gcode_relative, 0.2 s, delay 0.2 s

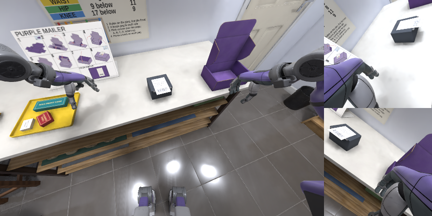R 458 -320 142, -8 -3 -100, 94 34 -9, 44, tips 15 17 124, 21 76 126, 4 76 125, -13 77 122. L 454 323 138, -11 5 -99, -93 34 12, 96, tips 15 13 123, 24 -103 125, 6 -106 126, -10 -40 66. Base. Head 0 56. Camera 159 0 491, 56 0 -83, 0 -100 0

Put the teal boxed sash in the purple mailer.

T1 G91 G1 X0.0 Y0.0 Z0.0 A0.0 B0.0 C0.0 S44.6
T2 G91 G1 X10.6 Y53.0 Z-9.7 A-0.6 B-1.0 C7.4 S84.2
T2 M100 (thumb) 0.0 -2.0 -1.0
T2 M100 (index) 0.0 1.9 -1.0
T2 M100 (middle) 0.0 8.5 0.0
